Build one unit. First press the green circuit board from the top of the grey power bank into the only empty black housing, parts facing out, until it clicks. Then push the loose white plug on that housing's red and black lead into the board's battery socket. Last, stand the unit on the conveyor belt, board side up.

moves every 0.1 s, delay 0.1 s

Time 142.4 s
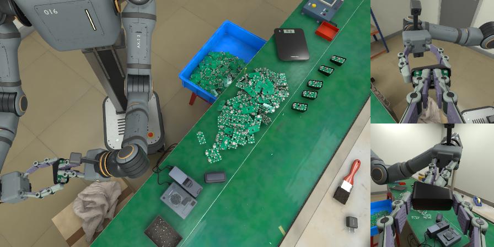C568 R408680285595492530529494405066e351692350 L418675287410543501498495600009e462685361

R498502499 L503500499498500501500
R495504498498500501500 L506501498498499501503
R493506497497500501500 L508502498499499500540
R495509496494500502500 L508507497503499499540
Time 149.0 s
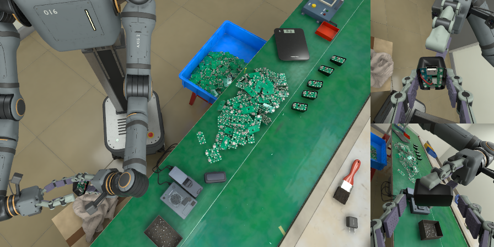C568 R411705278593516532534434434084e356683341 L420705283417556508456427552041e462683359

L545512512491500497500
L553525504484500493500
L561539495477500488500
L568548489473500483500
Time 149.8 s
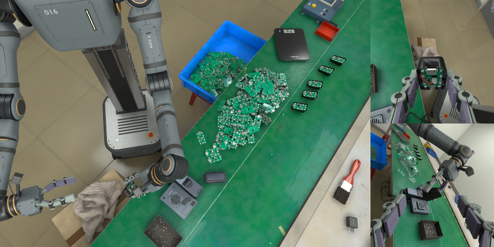C568 R411705278593517532535434434084e356683341 L459727281435574481444470578041e478695371

L590544500473513465500
L592539503476515463500
L594533507479518461500
L596528511481520459500
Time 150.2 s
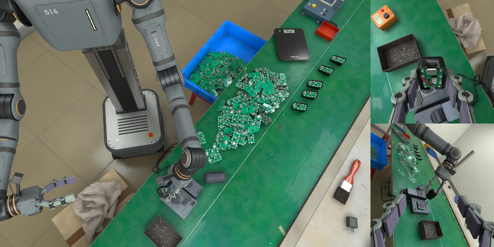C568 R411705279593517532535434434084e356683341 L488742281462585465454515588041e487698379

L597522515484523456500
L597516518487526454500
L598508521491528451500
L598503522494530449500
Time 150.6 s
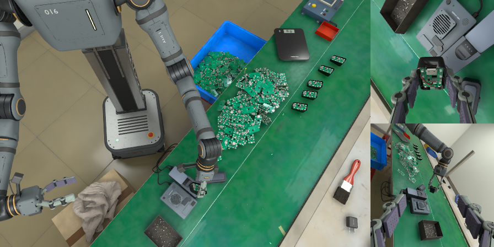C568 R411705279593517532535434434084e356683341 L520750286494589455494545589041e496700388

L597499523498532447500
L593500523502533447500
L586510522505531449500
L576522520507528453500
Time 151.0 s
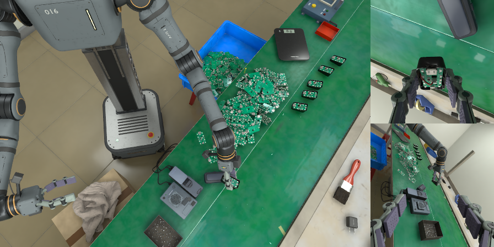C568 R411705279593517532535434434084e356683341 L551751293527582449550533580041e505699397

L553536516506521464500
L530544512505515476500
L510543507503508487500
L498535505502504494500
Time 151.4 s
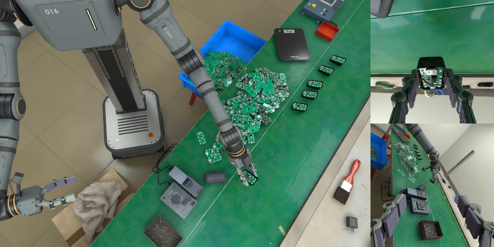C568 R411705279593517532535434434084e356683341 L569762297544572446575504566041e506699398

L494522503
hold
hold
hold
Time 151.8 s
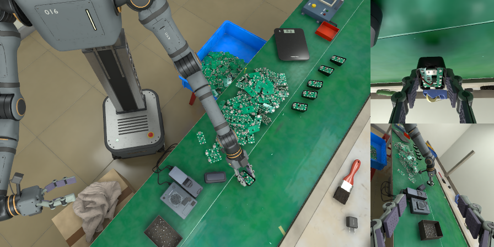C568 R411705279593517532535434434084e356683341 L568770298545571446576501565041e504699394

hold
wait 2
L498498500
hold
hold
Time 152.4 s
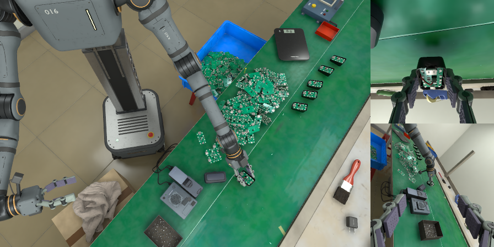C568 R411705279593517532535434434084e356683341 L568770298545571446576501565041e504699394

hold
L499503502500501499500
L499508502
L499512503
L500512503501500499500
